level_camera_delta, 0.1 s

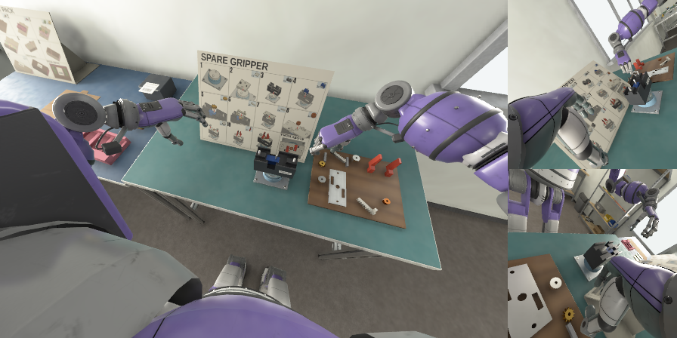R 231 469 320, -1 99 11, -98 2 -20, 23, tips 16 21 106, 17 73 107, 7 43 74, -10 41 66. L -179 375 328, 29 94 19, -77 35 -53, 74, tips 15 -2 125, 21 -91 126, 4 -92 125, -13 -92 122. Base. Head 15 61. Camera 1402, 0 87 48, 100 0 0

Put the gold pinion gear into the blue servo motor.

R515526503491515500498t500499500i500499500m499500500r500500501 L500501500500500500499t501500500i500499500m500500500r500500500 B500500500
